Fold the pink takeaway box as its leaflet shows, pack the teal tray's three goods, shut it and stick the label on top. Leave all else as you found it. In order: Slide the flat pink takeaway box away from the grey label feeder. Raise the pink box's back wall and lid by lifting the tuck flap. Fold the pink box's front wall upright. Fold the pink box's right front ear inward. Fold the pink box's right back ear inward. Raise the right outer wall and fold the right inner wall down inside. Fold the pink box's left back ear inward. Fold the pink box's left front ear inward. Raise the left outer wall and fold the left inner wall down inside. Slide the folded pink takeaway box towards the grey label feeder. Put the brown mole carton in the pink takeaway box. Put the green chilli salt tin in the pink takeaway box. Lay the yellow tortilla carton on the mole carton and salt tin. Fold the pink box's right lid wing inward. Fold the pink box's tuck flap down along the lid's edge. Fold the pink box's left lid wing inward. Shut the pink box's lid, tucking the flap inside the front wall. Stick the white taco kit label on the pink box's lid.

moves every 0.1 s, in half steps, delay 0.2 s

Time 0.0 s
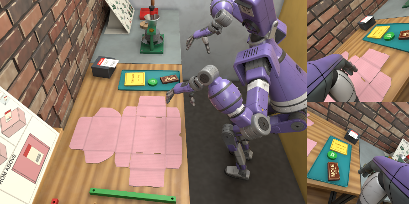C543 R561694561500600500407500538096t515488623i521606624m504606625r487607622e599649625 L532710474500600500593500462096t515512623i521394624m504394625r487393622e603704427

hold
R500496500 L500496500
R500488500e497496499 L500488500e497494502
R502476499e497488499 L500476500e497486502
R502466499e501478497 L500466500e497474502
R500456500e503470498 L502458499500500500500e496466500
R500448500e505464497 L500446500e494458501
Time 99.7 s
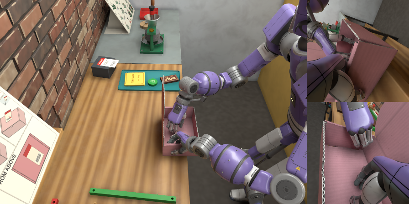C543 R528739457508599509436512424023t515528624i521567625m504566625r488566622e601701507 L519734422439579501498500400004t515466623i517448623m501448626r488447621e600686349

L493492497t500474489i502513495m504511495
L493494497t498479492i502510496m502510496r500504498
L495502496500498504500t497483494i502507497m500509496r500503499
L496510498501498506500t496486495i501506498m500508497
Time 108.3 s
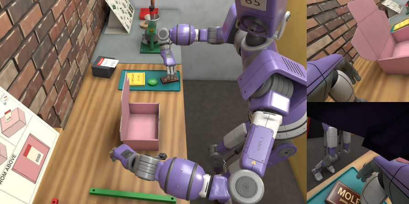C543 R523728553500600500527500404069t515505624i521588626m504589626r488589622e584676567 L469716395479595522565531430042t515482624i521425625m504425625r488425621e563673343

R502554503
R501540502
R500522500
hold
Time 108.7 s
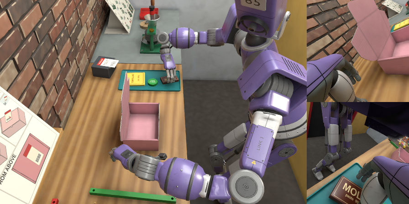C543 R524737554500600500527500404069t515505624i521588626m504589626r488589622e583679564 L469716395479595522565531430042t515482624i521425625m504425625r488425621e563673343

hold
hold
Rt500506500i500497500m500495500r500495500
hold
Rt500506500i500497500m500495500r500495500
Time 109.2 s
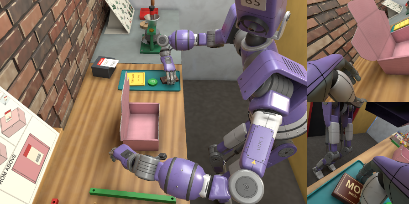C543 R523739554500600500527500404064t515508624i521587626m504586626r488587622e583679564 L469716395479595522565531430042t515482624i521425625m504425625r488425621e563673343

Rt500505500i500497500m500495500r500495500
Ri500497500m500495500r500495500
Rt500504500i500496500m500495500r500495500
Rt500499500i500496500m500499500r500495500
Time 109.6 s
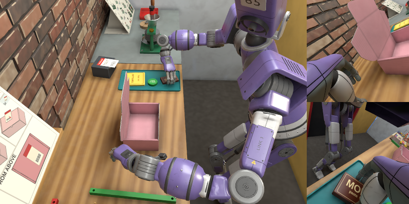C543 R523739554500600500527500404055t515512624i521583626m504581626r488581622e583679564 L469716395479595522565531430042t515482624i521425625m504425625r488425621e563673343

Ri500496500r500495500
Ri500495500r500501500
Ri500495500r500502500
Rt500502500i500499500m500499500r500499500
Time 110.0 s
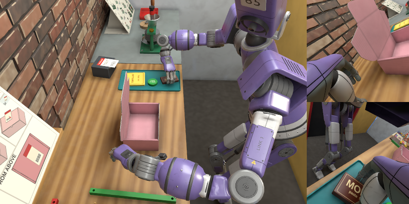C543 R524739554500600500527500404054t515510624i521578626m504580626r488578622e583679564 L469716395479595522565531430042t515482624i521425625m504425625r488425621e563673343

R500502500t500507500i500498499m500498499r500499500
Rt501512499i500496499m500497499r500498500
Rt501513499i500493499m500497499r500498499
R500500500
Rt500512499i500492499m500496500
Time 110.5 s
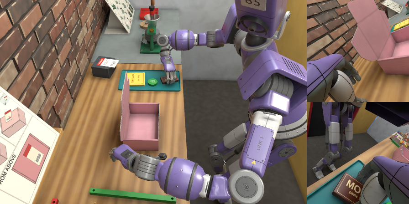C543 R523739554500600500527500404050t515513624i521578625m504578625r488578621e583680564 L469716395479595522565531430042t515482624i521425625m504425625r488425621e563673343

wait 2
R500490500
R499474498
R494452494500502500500
R486434480500504500500
R463436450500508500500
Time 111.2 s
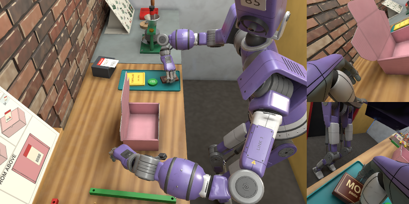C543 R523734554500600500526500404050t515513624i521577625m504578625r488577621e583678565 L469716395479595522565531430042t515482624i521425625m504425625r488425621e563673343

R441448421500514500500
R427458406500516500500
R427458406500516500500 L500500500
R431460401498516501500
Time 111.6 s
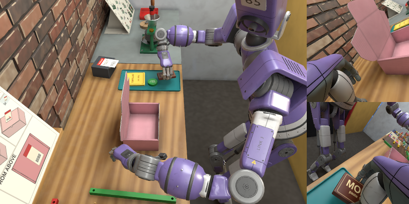C543 R513722540500600501518501402050t515513624i521577625m504578625r488577621e576679562 L469716395479595522565531430042t515482624i521425625m504425625r488425621e563673343

R436466398498518501500
R445478389498518501500
R456488380498518501500
R464494377500516500500
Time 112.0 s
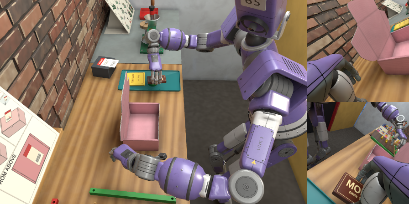C543 R501716522500600500508500400050t515513624i521577625m504578625r488577621e564683553 L470716395479595522565531430042t515482624i521425625m504425625r488425621e563673343

R466496381500516500500
R470498380498514501500
R476500382498510501500
R482502380498506501500
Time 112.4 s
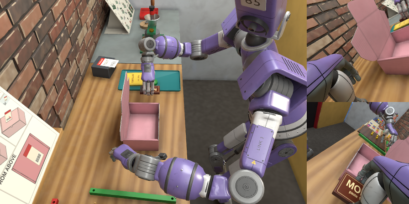C543 R494715496501600501496501400050t515513624i521577625m504578625r488577621e556688542 L470716395479595522565531430042t515482624i521425625m504425625r488425621e563673343

R487504382
R492508381
R491506384
R492506381
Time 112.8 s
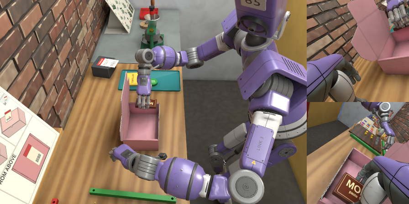C543 R490716472501600500492500400050t515513624i521577625m504578625r488577621e549690528 L470716395479595522565531430042t515482624i521425625m504425625r488425621e563673343

R492506390e468492440
R496504430e477490469
R498500473
hold
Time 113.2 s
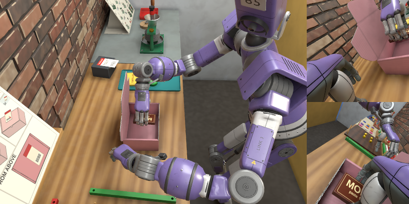C543 R489717447501600500492500400050t515513624i521577625m504578625r488577621e542689515 L470716395479595522565531430042t515482624i521425625m504425625r488425621e563673343

hold
hold
hold
R495524503
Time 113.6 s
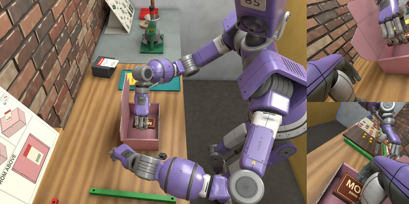C543 R489717447500600500492500400050t515513624i521577625m504578625r488577621e542689516 L470716395479595522565531430042t515482624i521425625m504425625r488425621e563673343

R490548503
R493566500
R497568499
R500564500
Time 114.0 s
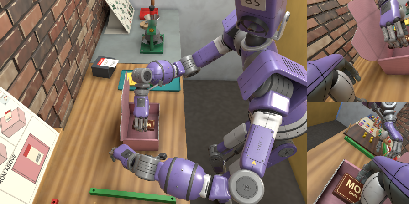C543 R488724448500600500492500400050t515513624i521577625m504578625r488577621e544691515 L470716395479595522565531430042t515482624i521425625m504425625r488425621e563673343

R500556500501500502500
R500542500
R500528500
R500514500
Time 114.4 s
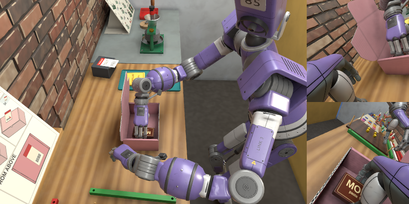C543 R488736448500600500492500400050t515513624i521577625m504578625r488577621e546694513 L470716395479595522565531430042t515482624i521425625m504425625r488425621e563673343

hold
hold
hold
R500496500t500506500i500497500m500498500r500499500
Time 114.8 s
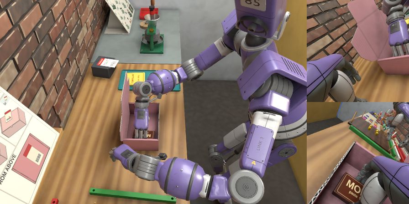C543 R488739447500600500492500400050t515513624i521577625m504578625r488577621e547694513 L470716395479595522565531430042t515482624i521425625m504425625r488425621e563673343

R500494500t501500500i500499500m500499500r500499500
R500490500t500499500i500501500m500501500r500501500
R500486500t500499500i500502500m500502500r500502500
R500468500t500499500i500503500m500503500r500503500
R501446502t500498500i500503500m500503500r500504500
